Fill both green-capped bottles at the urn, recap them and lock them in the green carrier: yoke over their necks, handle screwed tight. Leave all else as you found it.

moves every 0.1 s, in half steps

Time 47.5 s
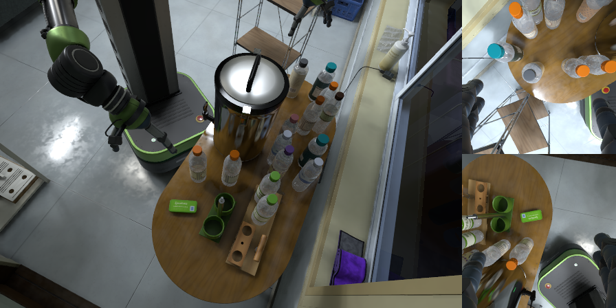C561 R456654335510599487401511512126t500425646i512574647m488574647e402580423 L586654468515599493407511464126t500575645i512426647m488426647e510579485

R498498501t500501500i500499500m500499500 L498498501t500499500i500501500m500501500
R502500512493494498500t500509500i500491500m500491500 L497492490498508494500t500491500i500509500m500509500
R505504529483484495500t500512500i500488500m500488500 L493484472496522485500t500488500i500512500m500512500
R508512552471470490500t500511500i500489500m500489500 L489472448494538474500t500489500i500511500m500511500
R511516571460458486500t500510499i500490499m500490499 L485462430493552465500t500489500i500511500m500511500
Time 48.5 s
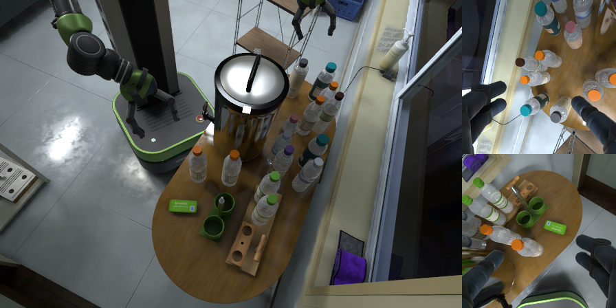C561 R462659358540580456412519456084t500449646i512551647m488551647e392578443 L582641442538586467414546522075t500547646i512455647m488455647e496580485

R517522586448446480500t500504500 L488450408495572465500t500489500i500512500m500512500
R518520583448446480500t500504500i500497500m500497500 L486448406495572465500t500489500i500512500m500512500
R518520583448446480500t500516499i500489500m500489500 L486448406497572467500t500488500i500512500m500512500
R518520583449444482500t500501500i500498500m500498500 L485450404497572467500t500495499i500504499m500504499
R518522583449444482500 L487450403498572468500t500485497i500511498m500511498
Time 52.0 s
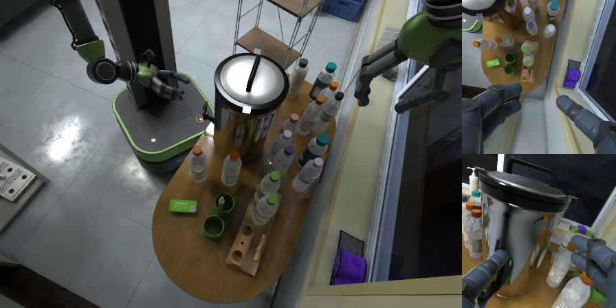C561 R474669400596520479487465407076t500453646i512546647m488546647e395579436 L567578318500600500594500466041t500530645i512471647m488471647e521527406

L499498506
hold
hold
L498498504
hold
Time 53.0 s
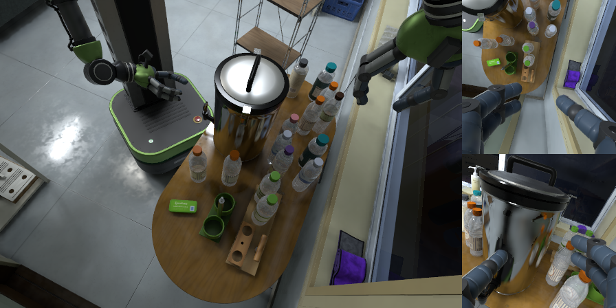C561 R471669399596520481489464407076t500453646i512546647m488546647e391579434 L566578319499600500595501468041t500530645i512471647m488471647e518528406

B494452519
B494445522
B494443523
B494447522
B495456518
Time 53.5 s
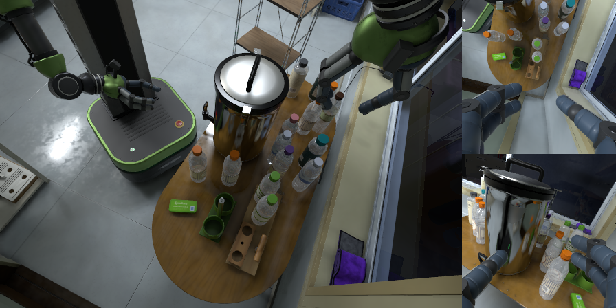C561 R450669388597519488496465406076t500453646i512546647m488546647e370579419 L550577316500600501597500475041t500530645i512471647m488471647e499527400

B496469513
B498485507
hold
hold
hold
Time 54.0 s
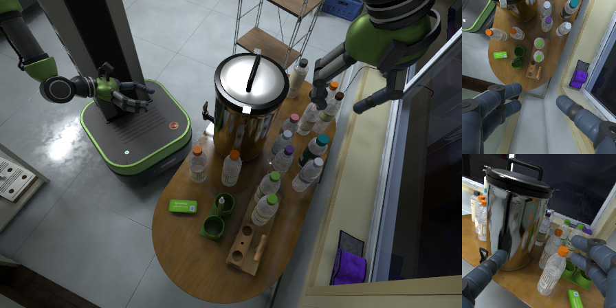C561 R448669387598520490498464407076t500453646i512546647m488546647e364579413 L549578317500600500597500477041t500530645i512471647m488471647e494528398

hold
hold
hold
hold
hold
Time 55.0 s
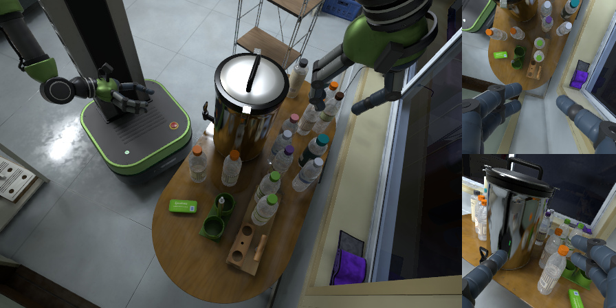C561 R447670387598520490498465407076t500453646i512546647m488546647e365580413 L548579316500600500597500477041t500530645i512471647m488471647e493528398

R500526500e498530501 L498526501e500524497
R501532502e500536500 L500532503e502530499
R501542502e502544499 L500540503e502538499
R500550503e502550496 L498548504e502546499
R498556501e507554492 L498556504e502548499
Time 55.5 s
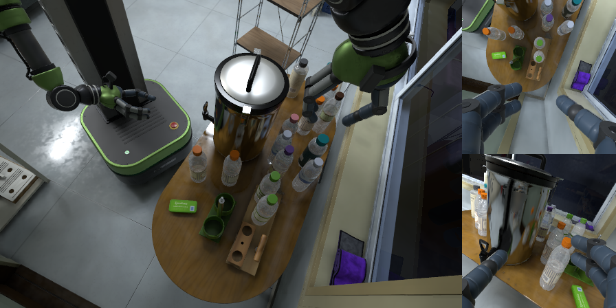C561 R447679387598520490498465407076t500453646i512546647m488546647e364588413 L548587316500600500597500477041t500530645i512471647m488471647e493536398

R498562501e512554486 L498562504e502548499
R500558500e508552488 L500558503e502546499
R500556500e507552492 L500554503e502546499
R500550503e502552499 L500550503e502546499
R500550503e502552499 L500548503e502546499
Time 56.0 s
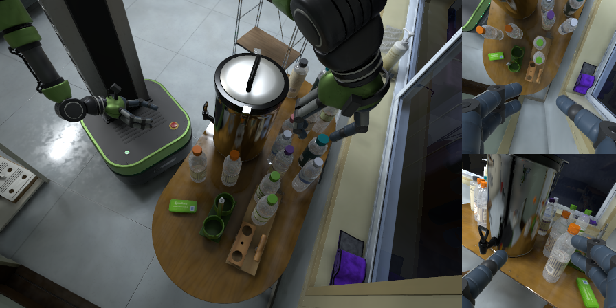C561 R447691387598520490498465407076t500453646i512546647m488546647e366599411 L548600316500600500597500477041t500530645i512471647m488471647e493547398

R500550503e502552499 L498550504e502546499
R498550501e500552500 L498546501e502546499
R498550501e500552500 L498550501e502548499
R498552501e502552499 L498550501e502548499
R498550501e502552499 L498550504e502548499
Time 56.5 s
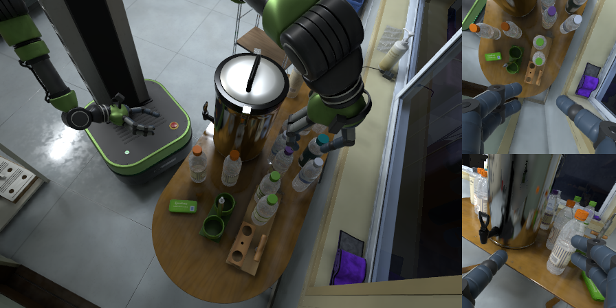C561 R447703387598520490498465407076t500453646i512546647m488546647e366610412 L548611316500600500597500477041t500530645i512471647m488471647e493558398

R498550501e502552499 L498548504e502548499
R500552500e503552498 L500550503e502548499
R500552503e502554499 L500550503e502548499
R501550502e500554500 L500550503e502548499
R500552503e502552499 L500552503e502548499
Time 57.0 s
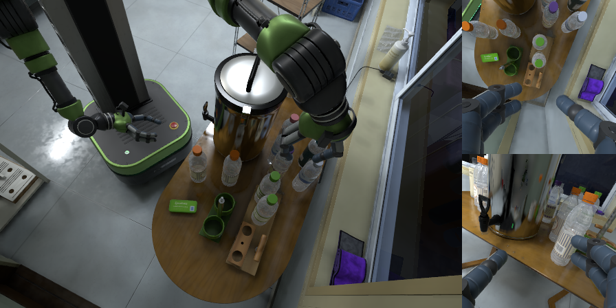C561 R447714387598520490498465407076t500453646i512546647m488546647e366622412 L548622316500600500597500477041t500530645i512471647m488471647e493569398

R498552501e503552498 L498552504e502548499
R498552501e503552498 L498550504e502548499
R500548500e500552500 L500548503e502548499
R500548500e498552501 L498548501e502548499
R500552500e502552499 L498550501e502548499
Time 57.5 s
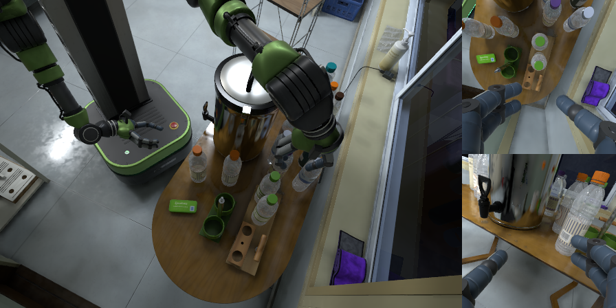C561 R447725387598520490498465407076t500453646i512546647m488546647e366633412 L548634316500600500597500477041t500530645i512471647m488471647e493581398

R498552501e502554499 L498550501e502548499
R501554502e502554496 L500552503e502550499
R500552503e500554500 L500550503e502550499
R500552503e502554499 L500552503e502550499
R498550501e498552501 L500550503e502548499
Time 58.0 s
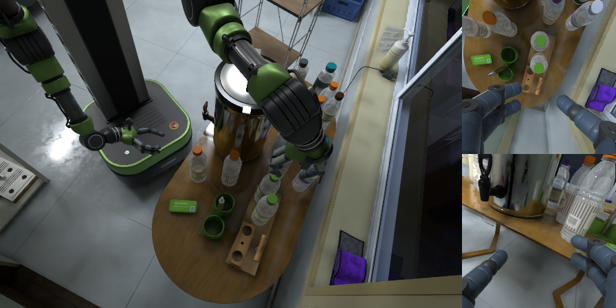C561 R447735387598520490498465407076t500453646i512546647m488546647e366644412 L548644316500600500597500477041t500530645i512471647m488471647e493592398

R500550500e500552500 L500550503e502548499
R500550500e500552500 L500550503e502550499
R500550500e502552499 L498550504e502550499
R498550501e502552499 L497550502e502548499
R498552501e503552498 L498550501e502548499
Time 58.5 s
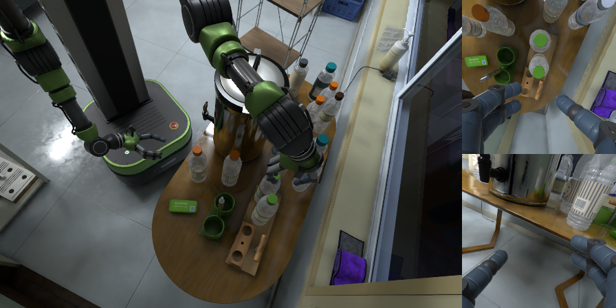C561 R447748387598520490498465407076t500453646i512546647m488546647e366655412 L548656316500600500597500477041t500530645i512471647m488471647e493603398

R498552501e502552499 L498550501e502548499
R500552500e502552499 L500550503e502548499
R501550502e502552499 L500550503e502548499
R501550502e502552499 L500550503e502548499
R500552500e502552499 L500550503e502548499
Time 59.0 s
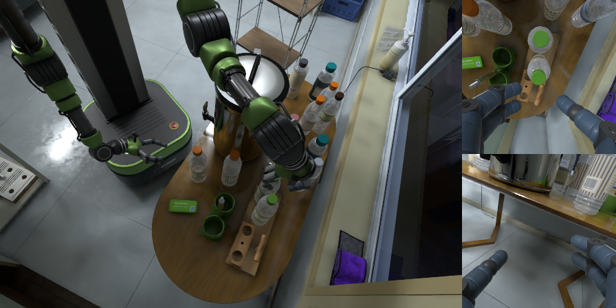C561 R447759387598520490498465407076t500453646i512546647m488546647e366667412 L548667316500600500597500477041t500530645i512471647m488471647e493614398

R498550501e498552501 L500548503e502550499
R498546501e497552505 L498544501e502548499
R498538501e490550513 L498538501e502548499
R500530500e493540511 L498530501e500538497
R500522500e497528505 L500520503e502526499
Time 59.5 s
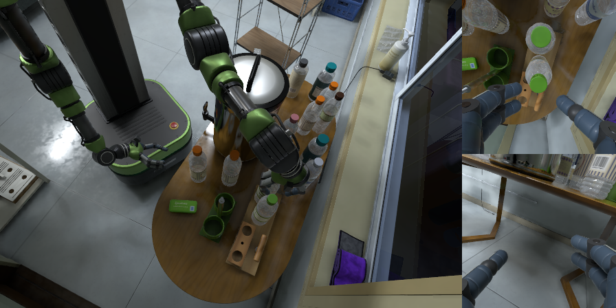C561 R447768387598520490498465406076t500453646i512546647m488546647e364678413 L548676316500600500597500477041t500530645i512471647m488471647e493625398

R500514500e502516499 L500512503e502512499
hold
hold
hold
L497518500
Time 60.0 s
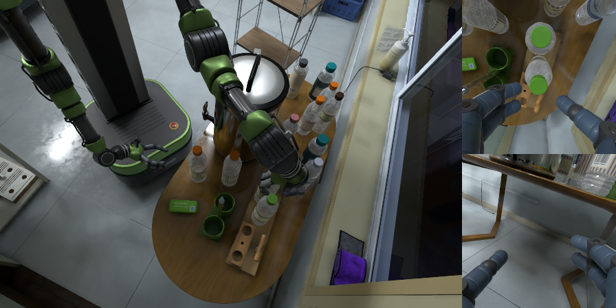C561 R447769387598520490498465407076t500453646i512546647m488546647e364679414 L548677316500600500597500477041t500530645i512471647m488471647e493627398

L498538497
L498558497
L499562496
L499556498
R501498502 L499546498
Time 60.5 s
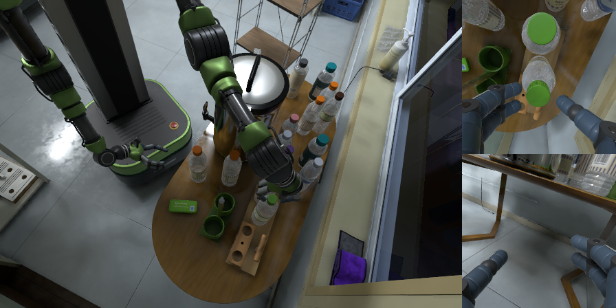C561 R447769387598520490498465407076t500453646i512546647m488546647e364679413 L548689315500600501597500477041t500530645i512471647m488471647e494625397

L498530501
hold
hold
Lt500496500i500504500m500504500
Lt500489500i500512500m500512500
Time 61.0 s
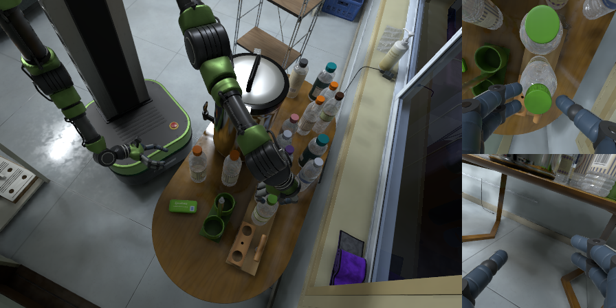C561 R447769387598520490498465407076t500453646i512546647m488546647e364679414 L548692315500600500597500477038t500528645i512473647m488473647e494623396

Lt500489500
Lt500498500i500502500m500502500
Lt500490496i500508497m500508497
Lt500480491i500516494m500515494
Lt500473487i500522491m500521491
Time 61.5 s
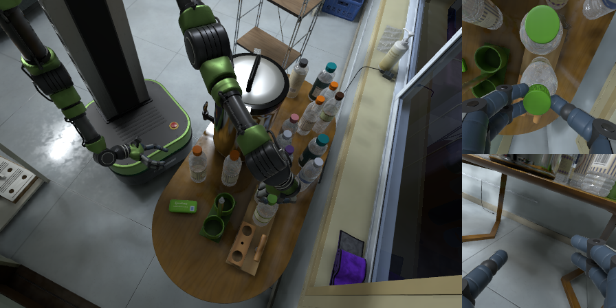C561 R447769387598520490498465407076t500453646i512546647m488546647e364679414 L548692315500600500597500477022t500519644i512480646m488481646e494623396

Lt500476488m500520492
Lt500476489i500522491
Lt500477490m500521492
hold
hold
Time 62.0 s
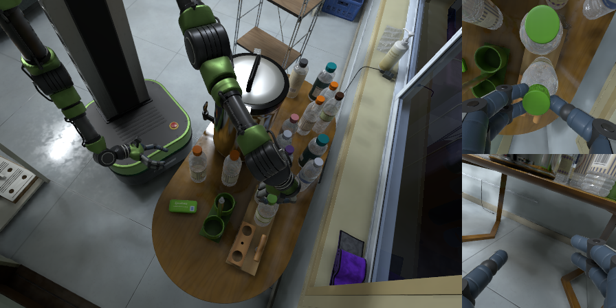C561 R447769387598520490498465407076t500453646i512546647m488546647e364679414 L548692315500600500597500477021t500518643i512480646m488481646e494623396

L497476502497500500500
L490454503495502497500
L473436504488502494500
L452432507484504492500
L434428507477504490500
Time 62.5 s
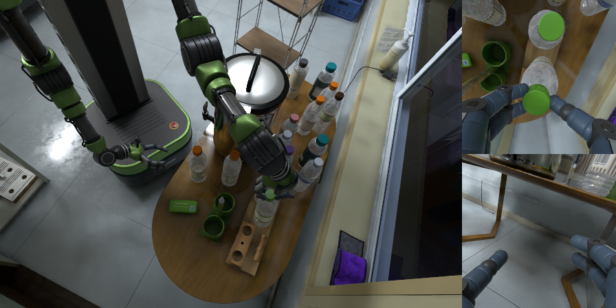C561 R447769387598520490498465407076t500453646i512546647m488546647e364679414 L543682315503600493597495476021t500518643i512480646m488481646e490635401

L418420506469506487500
L408418507465506485500
L401422505461508483500
L400432503459508484500
L395442500459508487500
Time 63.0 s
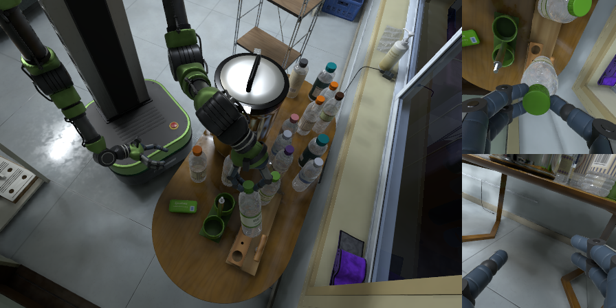C561 R447769387598520490498465407076t500453646i512546647m488546647e364679414 L524666315513593466594477475021t500518643i512480646m488481646e477654412

L387454503464510490500
L377470509471512495500
L373490520476514499500
L374512534480514501500
L383530552484514502500
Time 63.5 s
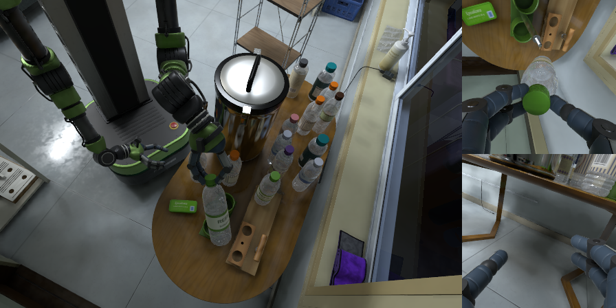C561 R447769387598520490498465407076t500453646i512546647m488546647e364679413 L498662319512583446591469472021t500518643i512480646m488481646e465665424

L392542571488512504500
L401546581495510507500
L410548590505510506500
L417548595515508509500
L423546600521508507500
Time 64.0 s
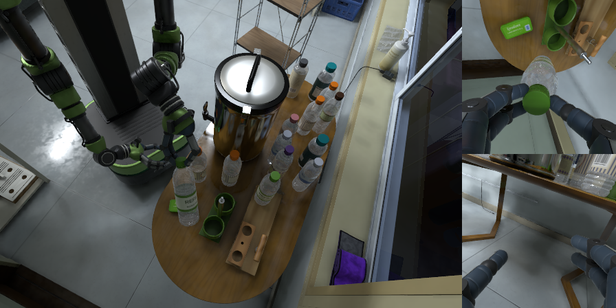C561 R447769387598520490498465407076t500453646i512546647m488546647e364679413 L477672337505584446590473465021t500518643i512480646m488481646e458675444

L427544604522506505500
L430542607522506505500
L431540609521504504500
L432538611518504503500
L438536606517504502500
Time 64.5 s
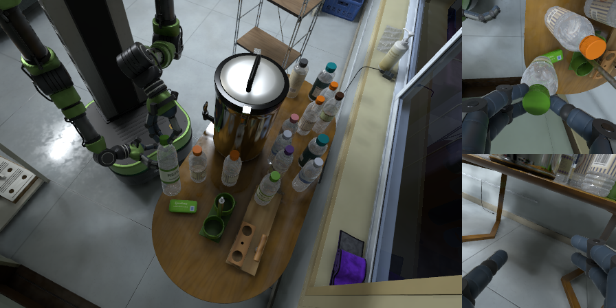C561 R447769387598520490498465407076t500453646i512546647m488546647e364679413 L462681360501591458589480459021t500518643i512480646m488481646e455679461

L449528590514504502500
L463520566511504501500
L479510537
L491504517t500478491i500523491
hold
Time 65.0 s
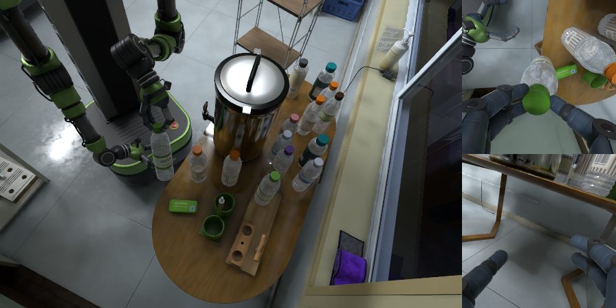C561 R447769387598520490498465407076t500453646i512546647m488546647e364679413 L456685371499593464588483456021t500519644i512480646m488481646e456680471

hold
hold
hold
L500500500
L499500498
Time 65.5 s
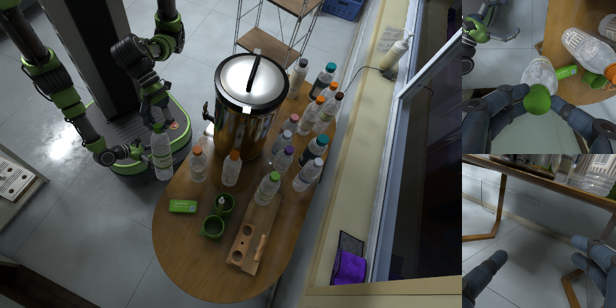C561 R447769387598520490498465407076t500453646i512546647m488546647e364679413 L456685371499593464588484456021t500519644i512481646m488482646e456680471

hold
hold
hold
hold
hold
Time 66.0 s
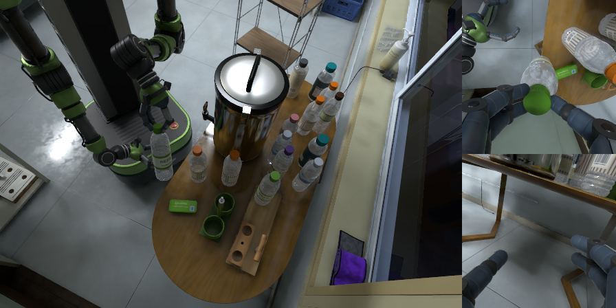C561 R447769387598520490498465407076t500453646i512546647m488546647e364679413 L456685371499593464588484456021t500519644i512481646m488482646e456680471

B499498502
B498497505
B498495507
B497495509
B497493511
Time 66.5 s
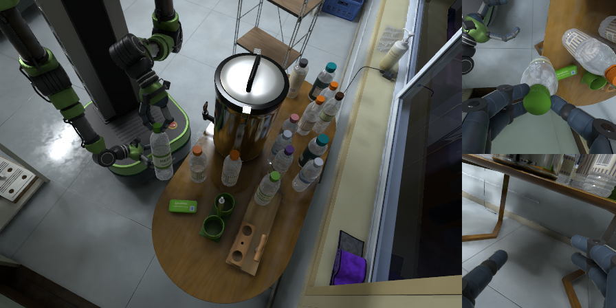C561 R447769388598520492500465406076t500453646i512546647m488546647e363679412 L456685372500593464589484458021t500519644i512481646m488482646e454680471

B496493512
B496492513
B495491515
B495490516
B495490516
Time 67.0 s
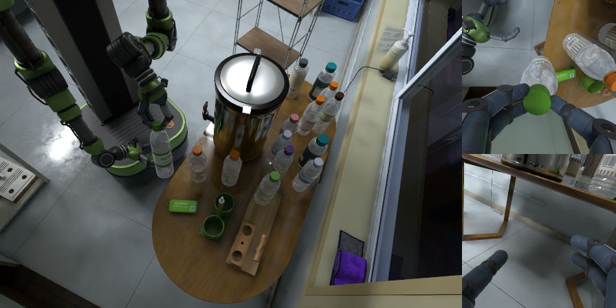C561 R445769389598520497504465407076t500453646i512546647m488546647e361679409 L455685373502593464591484462021t500519644i512481646m488482646e448680473

B495491516
B495491516
B495491515
B496491514
B496492513
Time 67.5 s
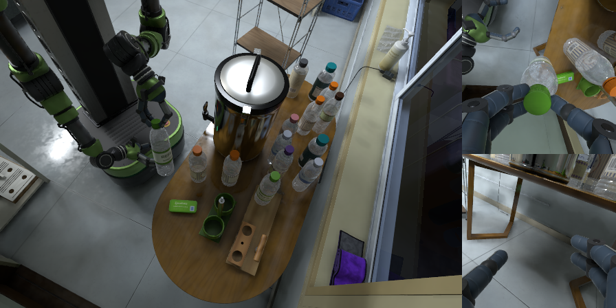C561 R443769390598520503510465407076t500453646i512546647m488546647e358679406 L454685375504593464593484468021t500519644i512481646m488482646e442680475

B496492512
B497493510
B498495508
B498497506
R500500500 B498498504
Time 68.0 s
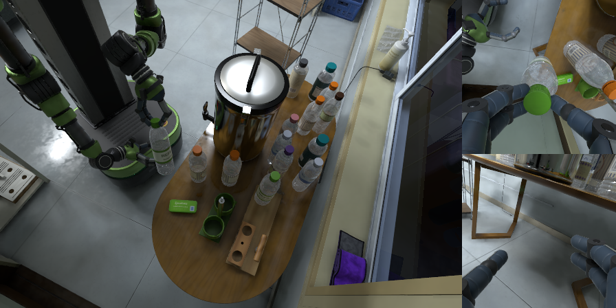C561 R442769391598520506512465407076t500453646i512546647m488546647e356679404 L454685376505593464594484470021t500519644i512481646m488482646e438680475

B499499502
B499498503
B498496506
B497494510
B497493512
